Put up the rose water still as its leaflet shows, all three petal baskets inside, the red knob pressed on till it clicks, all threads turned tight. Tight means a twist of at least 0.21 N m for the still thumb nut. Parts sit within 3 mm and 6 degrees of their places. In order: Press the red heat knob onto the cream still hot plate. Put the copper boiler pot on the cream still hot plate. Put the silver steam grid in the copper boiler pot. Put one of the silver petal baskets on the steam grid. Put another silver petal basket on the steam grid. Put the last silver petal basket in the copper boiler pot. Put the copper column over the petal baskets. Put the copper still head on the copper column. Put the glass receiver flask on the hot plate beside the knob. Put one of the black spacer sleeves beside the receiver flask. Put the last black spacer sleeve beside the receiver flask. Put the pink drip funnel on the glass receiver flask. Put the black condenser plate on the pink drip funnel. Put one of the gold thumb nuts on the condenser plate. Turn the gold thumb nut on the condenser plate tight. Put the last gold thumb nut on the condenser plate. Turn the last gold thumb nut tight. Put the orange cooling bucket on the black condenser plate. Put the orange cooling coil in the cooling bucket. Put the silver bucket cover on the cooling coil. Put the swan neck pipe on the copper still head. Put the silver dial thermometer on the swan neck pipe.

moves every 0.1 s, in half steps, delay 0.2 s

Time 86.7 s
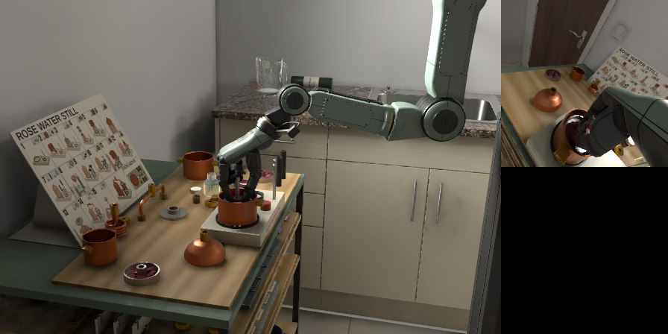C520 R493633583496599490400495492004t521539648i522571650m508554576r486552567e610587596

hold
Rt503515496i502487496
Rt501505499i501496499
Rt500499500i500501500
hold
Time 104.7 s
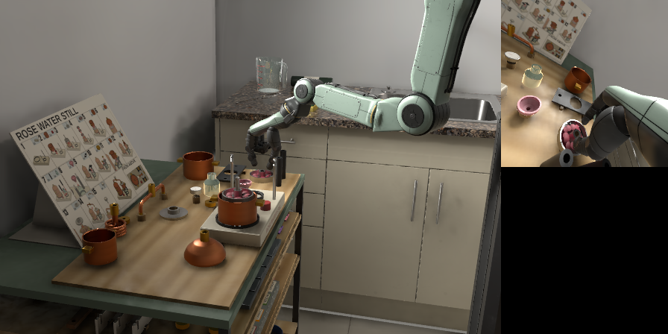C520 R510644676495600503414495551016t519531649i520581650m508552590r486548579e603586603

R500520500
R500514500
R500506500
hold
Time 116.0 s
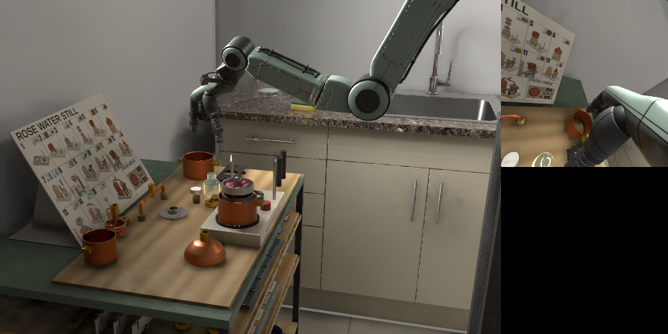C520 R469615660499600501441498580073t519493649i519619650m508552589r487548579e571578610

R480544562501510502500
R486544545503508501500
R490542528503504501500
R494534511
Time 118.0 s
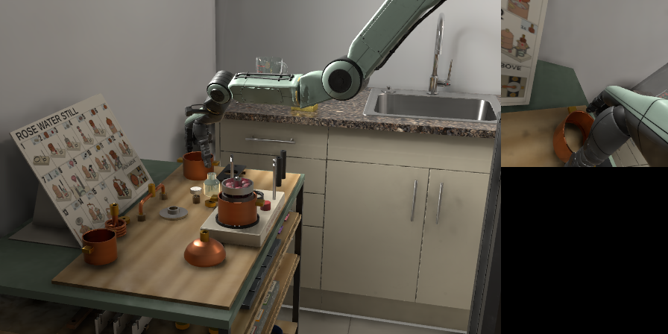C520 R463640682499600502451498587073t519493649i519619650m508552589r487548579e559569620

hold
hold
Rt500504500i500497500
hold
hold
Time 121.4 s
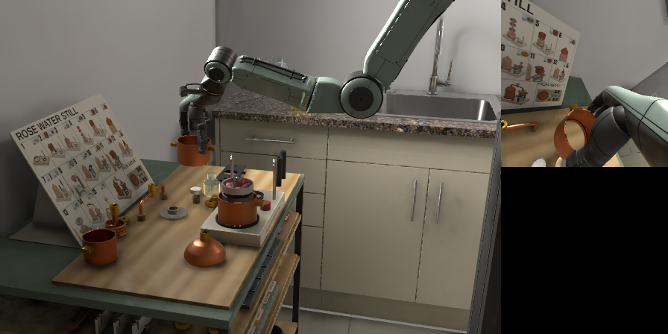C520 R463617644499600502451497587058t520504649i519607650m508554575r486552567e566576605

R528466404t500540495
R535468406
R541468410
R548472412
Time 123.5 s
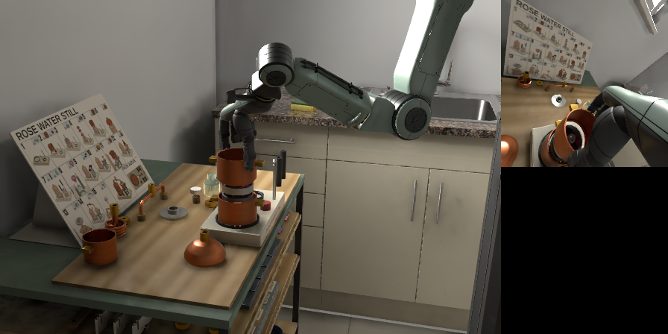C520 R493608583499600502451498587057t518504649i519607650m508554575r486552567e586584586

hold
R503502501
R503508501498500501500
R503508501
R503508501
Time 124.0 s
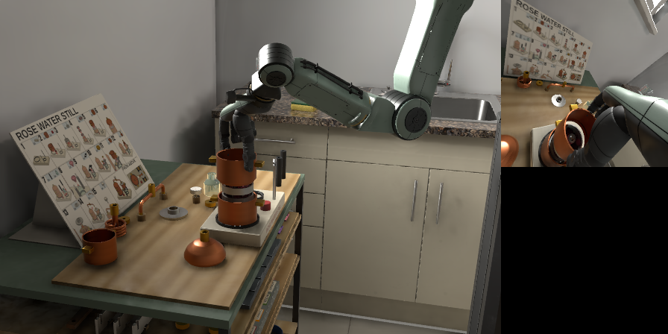C520 R493608583499600502451498587057t519504649i519607650m508554575r486552567e587584586

R500506500
R500506500
R500506500501500502500
R500508500
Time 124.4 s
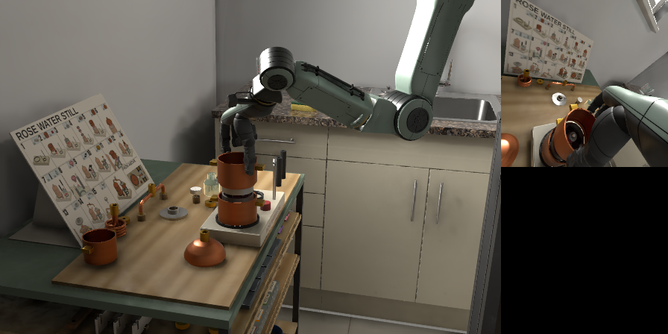C520 R493610583499600501451499587058t519504649i519607650m508554575r486552567e588584587

R500508500
R500508500
R500508500
R500508500
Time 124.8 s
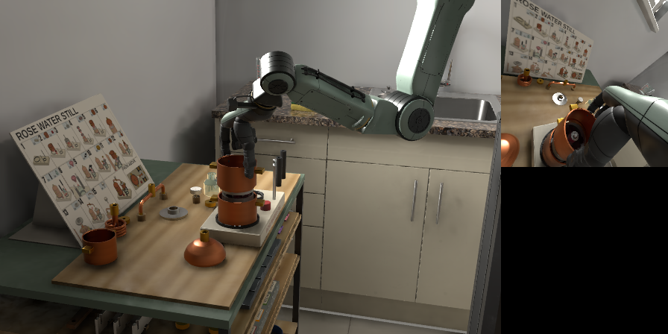C520 R493612583498600501451498587058t520504649i519607650m508554575r486552567e588584587

R500508500
R502510499
R502510499
R500508500
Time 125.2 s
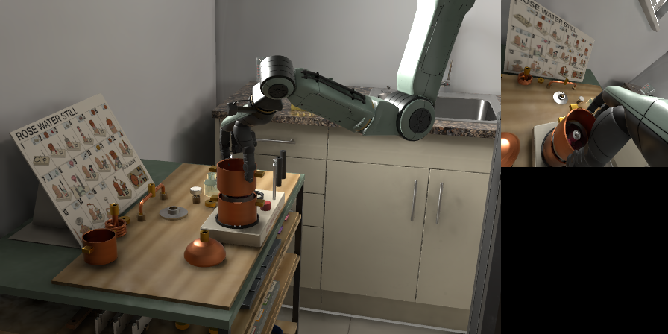C520 R493614583498600501451498587058t519504649i519607650m508554575r486552567e589584587

R500508500
R501510502
R501510502
R500508500
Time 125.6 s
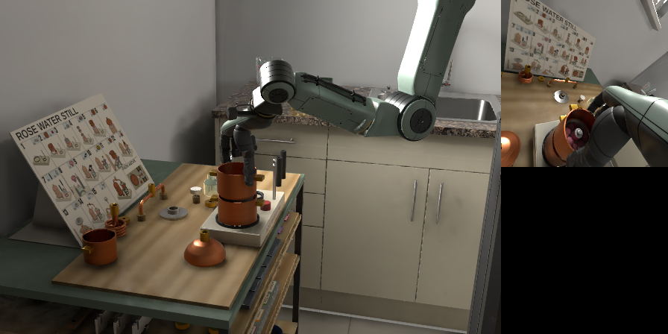C520 R493616583498600501451498587058t520504649i519607650m508554575r486552567e590584587

R500508500
R502508499
hold
R500498500
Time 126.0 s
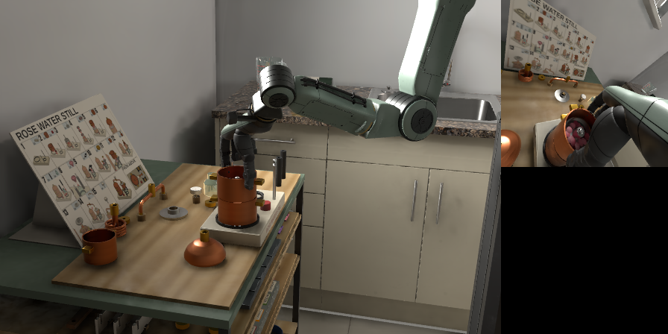C520 R493618583498600501451498587058t519504649i519607650m508554575r486552567e590585588

hold
hold
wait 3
R500500500t501534497i503466497
Rt500514500i501486500
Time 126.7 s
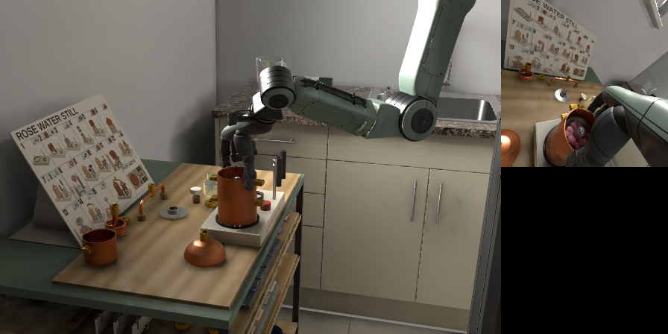C520 R493619583498600501451498587058t519504649i519607650m508554575r486552567e590585588

Rt500499500i500501500
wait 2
Rt501500500i500500501
Rt500499500i500502500
Rt500495500i500505500m500499503r500499502
Rt500495500i501505500m500499507r500497507
Rt500497500r500497509
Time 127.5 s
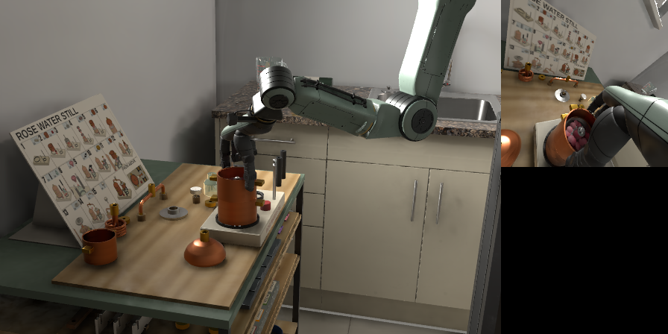C520 R493619583498600501451498587062t520501649i519610650m508554575r486552567e590585588

Rm500500507r500497508
Rm500500507r500499506
hold
Rm499499504r500500502
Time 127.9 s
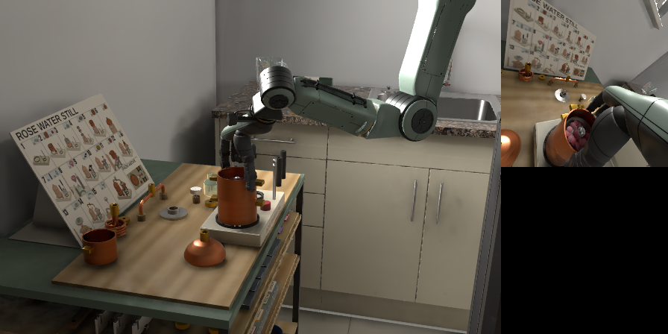C520 R493619583498600501451498587069t519496649i520616650m508553584r487548576e590585588

Rr500500501
Rm500499502r500500501
R500490500m500500501
R500476500
R493468492500496500500
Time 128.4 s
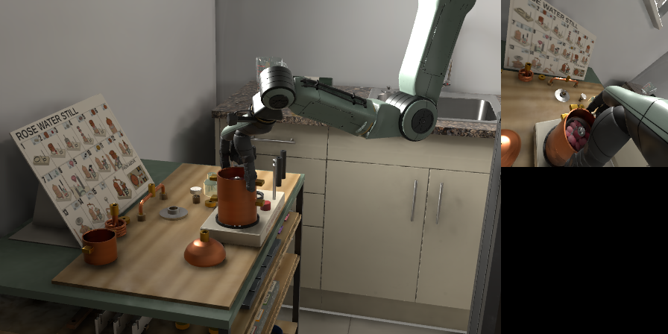C520 R493619583498600501451498587068t519496649i520616650m508552589r487548579e590585588

R483466483500492500500
R475472476502488499500
R471484471502484499500
R475492476500486500500
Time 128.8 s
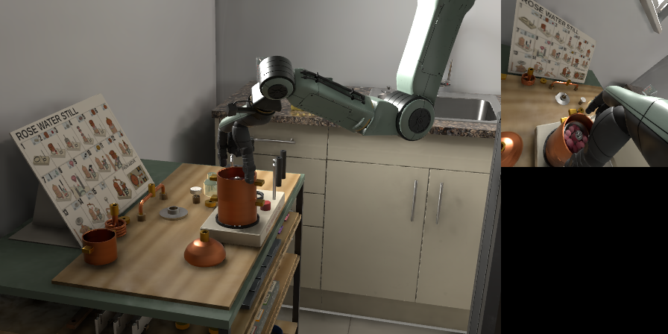C520 R491613581498600501448498585068t519496649i520616650m508552590r487548580e588584587

R483494485500492500500
R493496492500496500500
hold
R500500500
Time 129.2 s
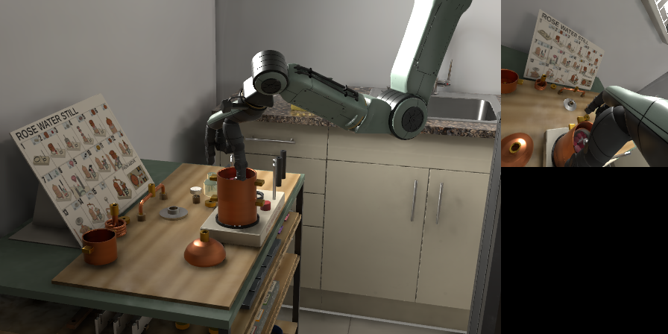C520 R486610576498600502441497580068t519496649i520616650m508552590r487548580e584583584

hold
hold
B493500500
B481500500
B471500500
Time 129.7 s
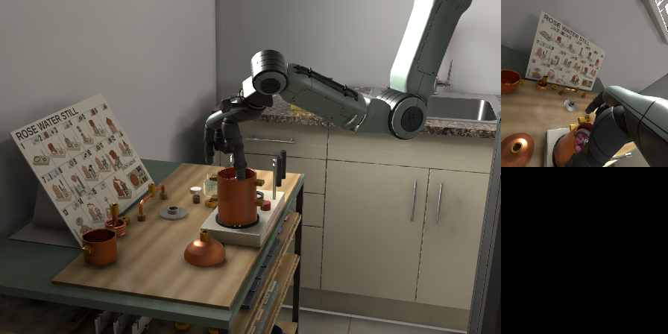C520 R486610576498600502440497580068t519496649i520616650m508552590r487548580e583583584

B470500500
B479500500
hold
hold
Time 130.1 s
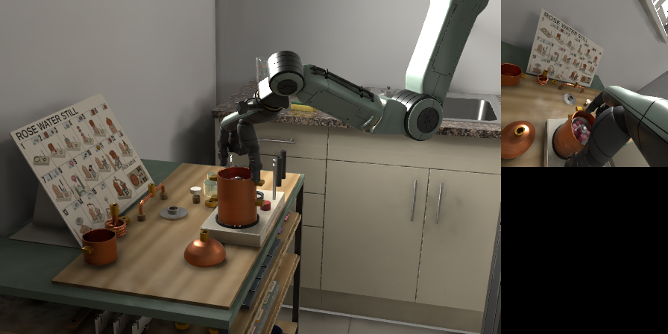C520 R496610573498600502440497580068t519497649i520616650m508552590r487548580e593583582

hold
hold
hold
hold
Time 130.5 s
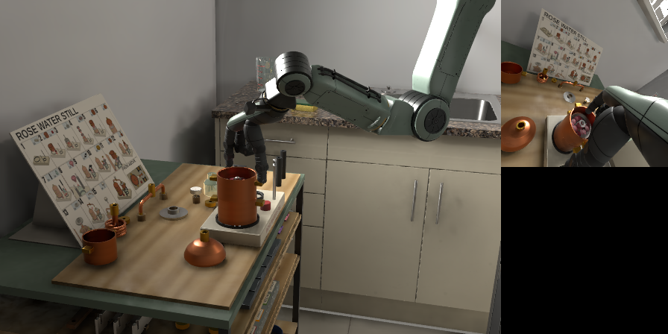C520 R497611573498600502440498580068t519497649i520616650m508552590r487548580e595583581

hold
hold
hold
hold
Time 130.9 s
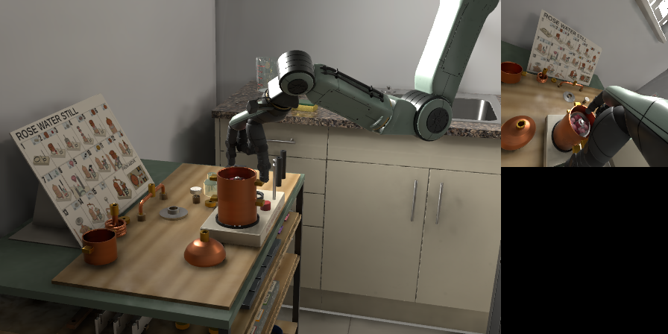C520 R499610572498600502440497580068t519497649i520616650m508552590r487548580e595583581

R503486497t500503500i500499500
R498478494500496500500t500506500i500495500
R480482482500490500500t500509500i500492500
R464496469501484502500t500511500i500490500
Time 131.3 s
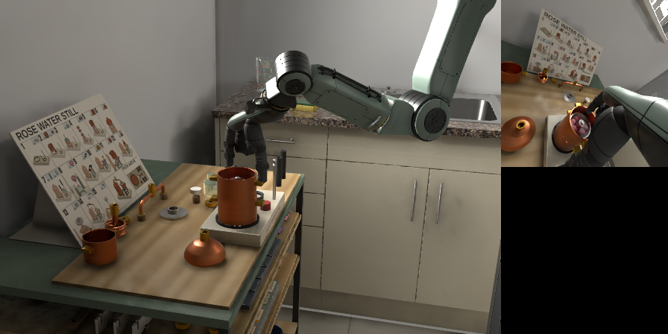C520 R498610573498600502440498580068t519497649i520616650m508552590r487548580e595582581

R454520456503476501500t500511500i500490500
R449542449503472501500t500511500i500490500
R449554449501474502500t500510500i500490500
R453560452499474503500t500510500i500490500
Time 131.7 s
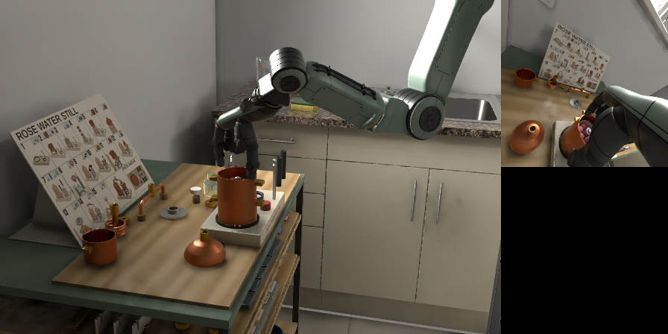C520 R492608568497600502433497574053t520507649i520606650m508552590r487548580e591581579

R458558461499478503500t500509500i500489500
R468554468500482504500t500509500i500489500
R475546476500486504500t500509500i500494500
R484538481499490503500t500502500i500494500
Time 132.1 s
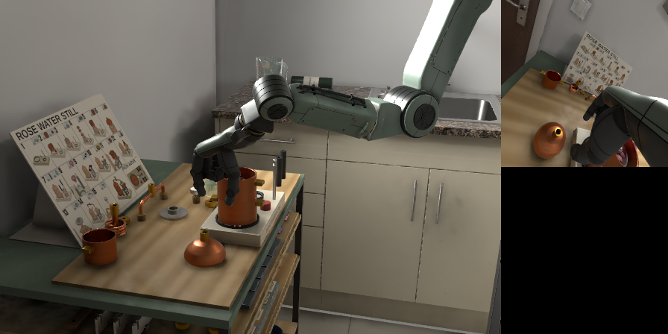C520 R481620557497600503419496559034t520519649i520594650m508552590r487548580e587579576

R491528489t500503500
R496520495500498500500i500495499
R498514501500498500500t500509498i501489497m500500497r500500498
R498510501t500502500i500500499m500501500r500501500
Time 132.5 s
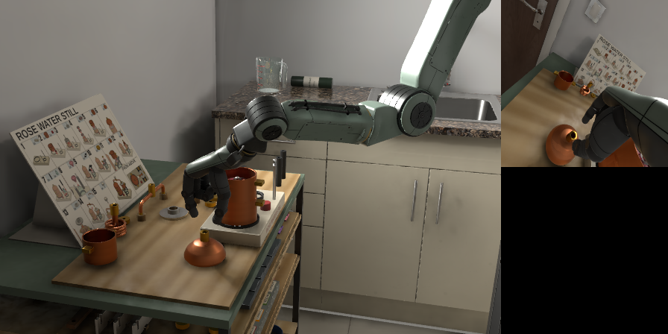C520 R476630552495600503414495551022t520527649i520584651m508552590r487548580e585578575

R500506500m500500501r500500501
R500502500m500500502r500500501
Ri499502501
R501502502
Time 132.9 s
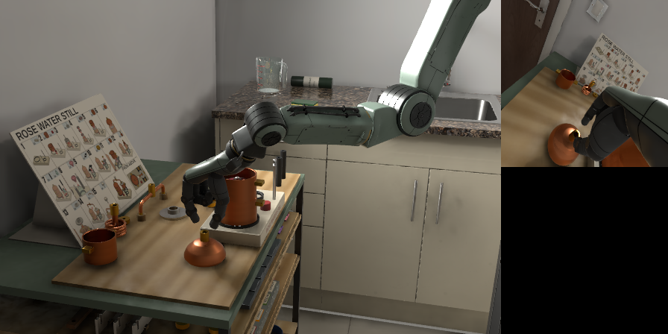C520 R476632551496600503414495550016t519531648i520581649m508553589r487549579e585578575

hold
hold
R500510500
R500520500
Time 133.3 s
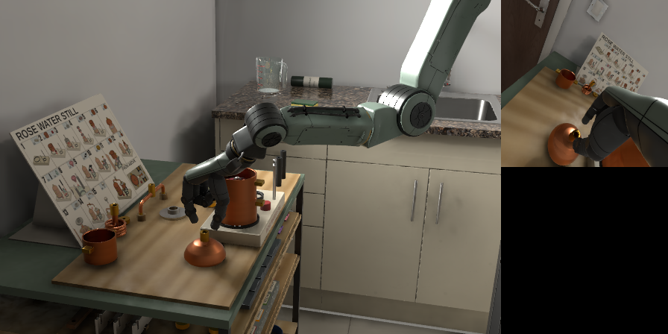C520 R476632552495600503414495550018t519530649i520583650m508552590r487548580e585578575

R500526500501500502500
R500528500
R500524500
R500514500
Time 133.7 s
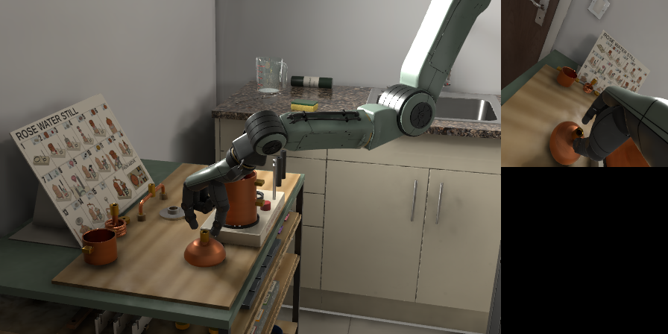C520 R476637552495600503414494550018t519530649i520583650m508552590r487548580e585578575

R500506500
hold
hold
Rt500503500i500498500
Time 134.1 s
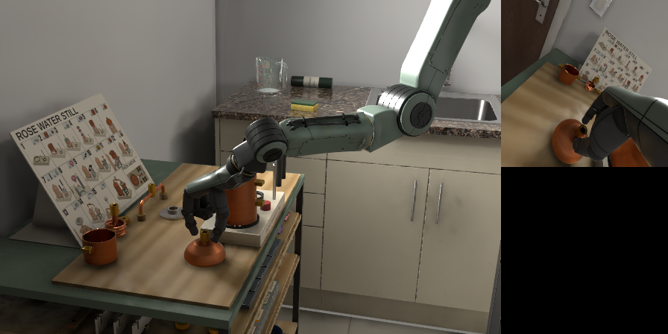C520 R476640552495600503414494550018t519530649i520583650m508552590r487548580e585578575

Rt500506500i501494500
hold
Rt500505500i501494500
Rt500504500i500494500
Rt500504500i500495500
Rt500505500i501494500
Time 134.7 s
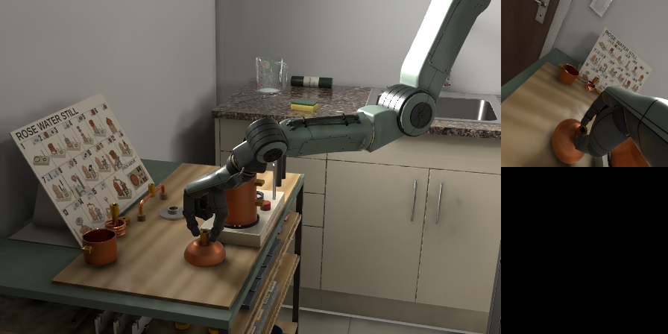C520 R476640552495600503414494550010t520535649i521578650m508552590r487548580e585578575

Rt500500499i501494500
Rt500505498i501494498
Rt501515495i502485494m500500497r500500497
Rt503525492i504478491m500500496r500500496
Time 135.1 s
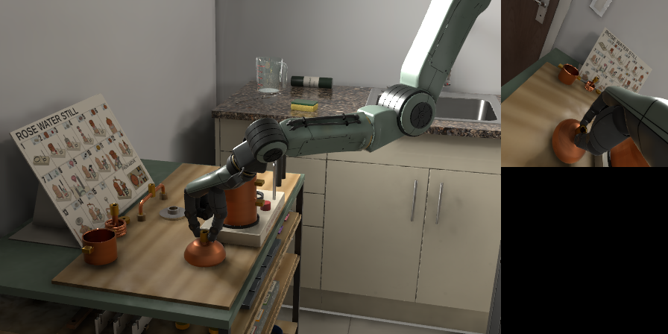C520 R476640552495600503414494550005t520538649i521573651m508552590r487548580e585578575

R500500500t503526491i504477491
Rm500500496r500500497
Rm500500496r500500497
Rm500500496r500500497
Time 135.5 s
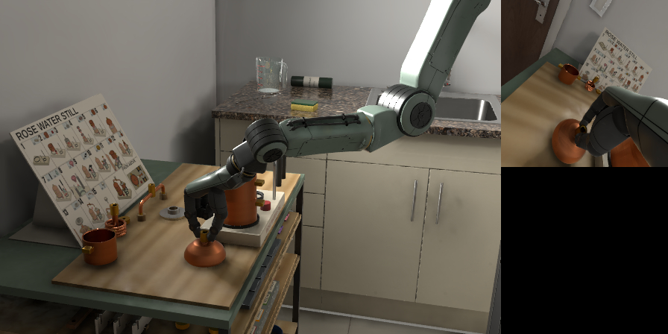C520 R476640552495600503414494550003t520539648i522571650m508553587r487548577e585578575

Rm500500496r500501497
Rm500500496r500501497
R500496500
R500486500m500500497r500501497
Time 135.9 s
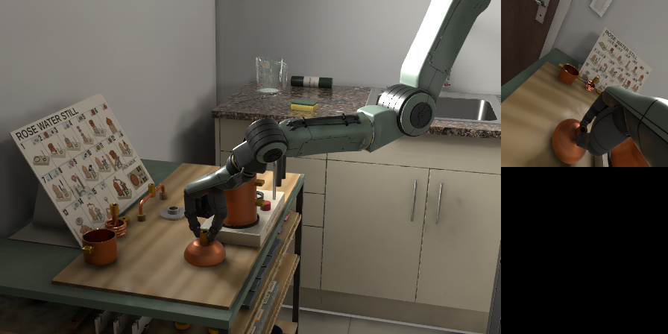C520 R476640552495600503414494550002t519540648i521571650m508553582r487549573e585578575

R500470500
R501448502i504476490m500501497r500501498
R503428503
R505408507r500501498
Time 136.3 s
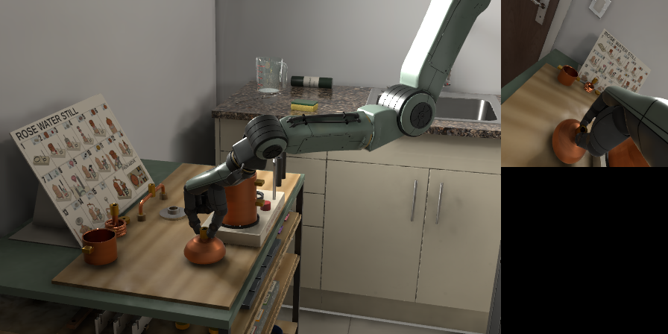C520 R476637552495600503414494550003t519540648i521571650m508553578r486550569e585578575

R504398511
R509394516
R512396523
R518400534
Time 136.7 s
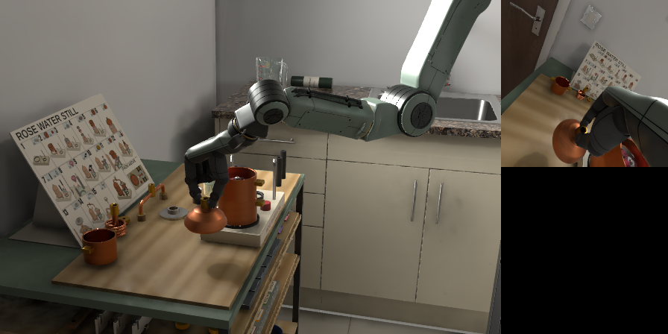C520 R476618553494600503414494550003t519540648i521571650m508554576r486551567e585578575

R526408548
R535426566
R542452578
R543484580
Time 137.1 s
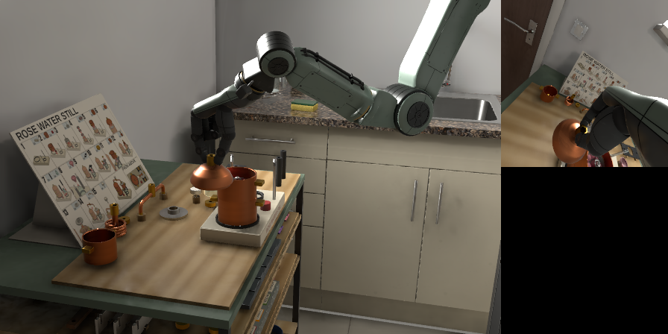C520 R481597560494600503414494550003t519540648i521571650m508554576r486551567e584578577

R540510572502500499500
R531526556
R523530540
R512526523
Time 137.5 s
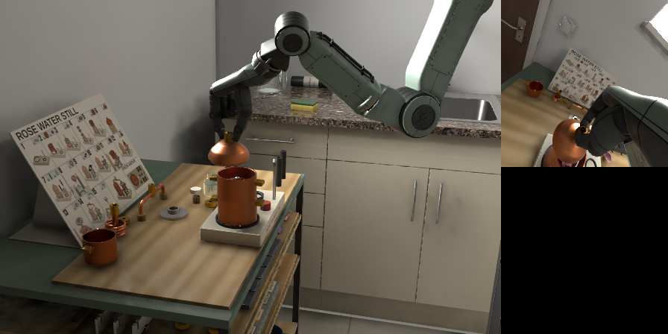C520 R490592577494600503414494550003t519540648i521571650m508554576r486551567e592582584

R506522510
R501514504
R501510502t505524491
R500506500
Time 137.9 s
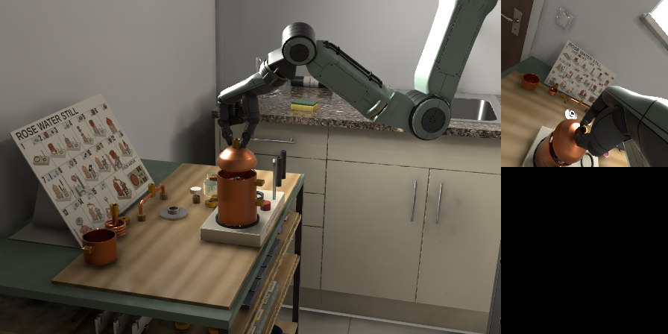C520 R493598583494600503414494550003t519540648i521571650m508554576r486551567e598584587

R500504500
hold
hold
hold
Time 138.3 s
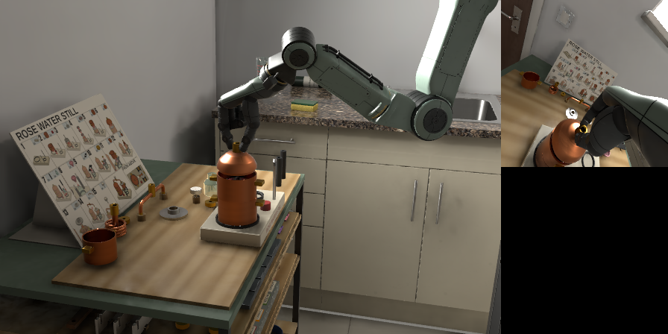C520 R493600583495600503414494550003t520540648i521571650m508554576r486551567e599584587

R500500500
R503504501499500503500
R503508501
R501508502498500501500
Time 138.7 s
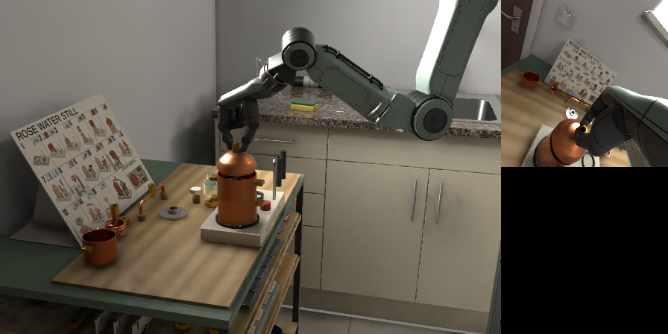C520 R493600583494600503414494550003t520540648i521571650m508554576r486551567e599584587

R500506500
R500506500
R500508500
R500508500
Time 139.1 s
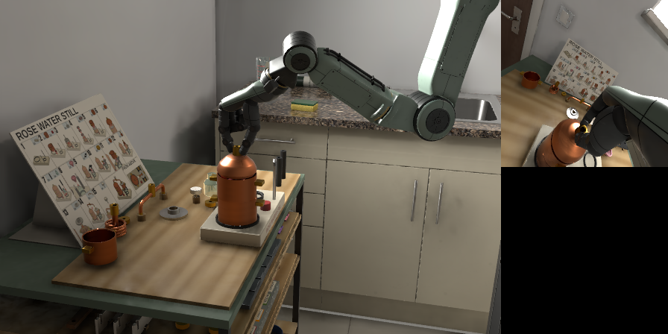C520 R493602583494600502414493550003t520540648i521571650m508554576r486551567e600584587

R503506501
hold
hold
hold
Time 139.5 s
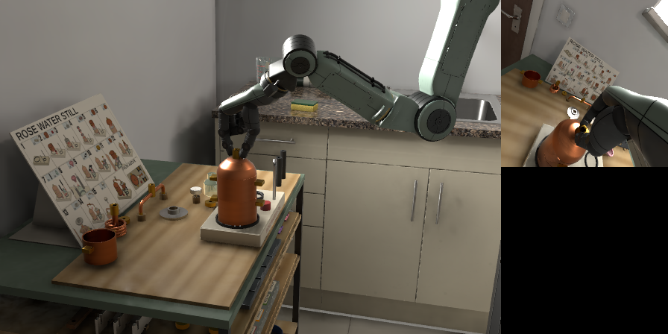C520 R493603583494600502414493550003t520540648i521571650m508554576r486551567e601585588

R500500500t502512496i502488496
Rt501500500i500499500
Rt500499500i500501500
hold
Rt500500499i500501500
Rt500499500
Rt500496500i499505500m500500501r500500501
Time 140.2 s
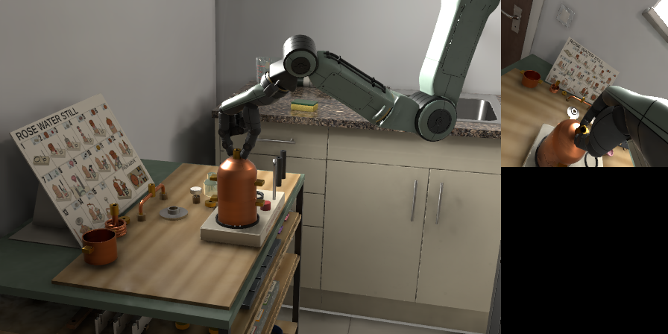C520 R493603583493600502414493550006t520538648i521573650m508554576r486551567e601585588

Rt500494500i499507499m500500502r500498506
Rt499496500i499506499m500499508r500497509
Ri500502500m500499506r500498509
Rm500499509r500499507
Rm500500506
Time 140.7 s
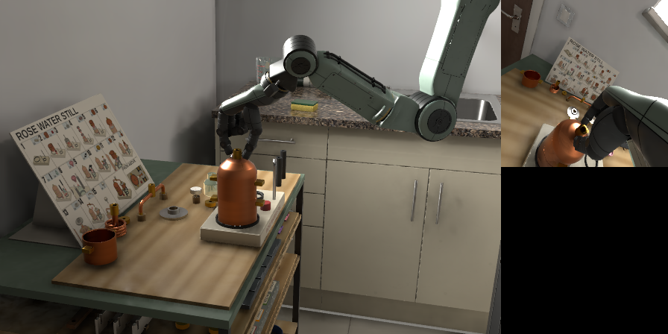C520 R493604583493600502414493550014t520533648i520579650m508553578r487549572e601585588

Rm500500506
Rr500500501
hold
R500492500
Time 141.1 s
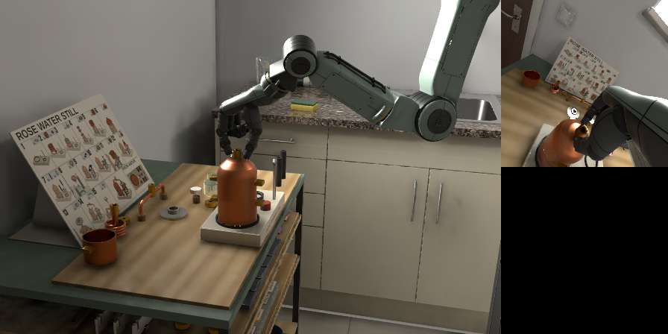C520 R493604583494600502414493550014t519532648i521579650m508552588r487548579e601585588

R500480500
R497464508t500496501i499504500
R493452525t500495501i499505500
R483458550500502500500t500496500i499505500
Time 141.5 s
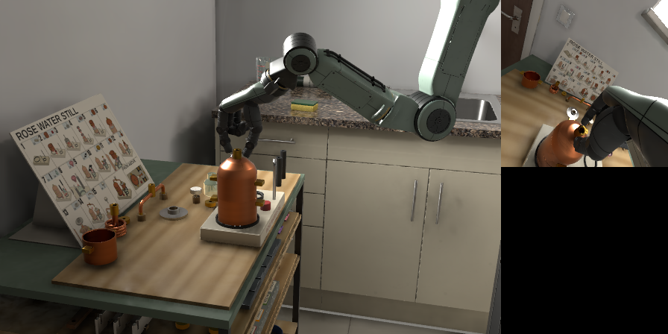C520 R493602583493600502414493550014t519532648i521579650m508552589r487548579e601584587

R476482579499504498500
R471504598499504498500
R468520603500504500500
R469530601502504499500
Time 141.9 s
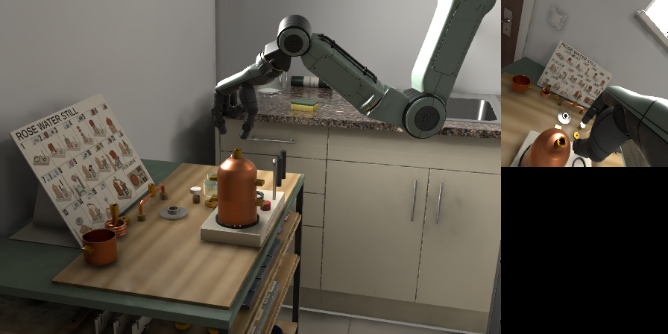C520 R490594594494600502414494551021t519528649i520584650m508552589r487548579e595583589

R472538596502504499500
R473544593501504502500
R474552590501504502500
R475560588503504501500
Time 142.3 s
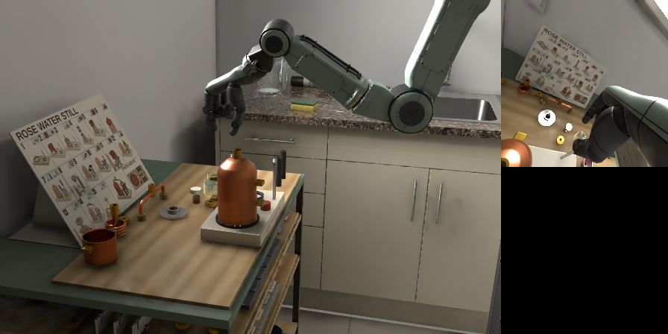C520 R483600616496600502416495554021t519528648i520585650m508552589r487548579e591582595

R475566583503504501500
R479570571501504502500
R481572555501504502500
R487568538
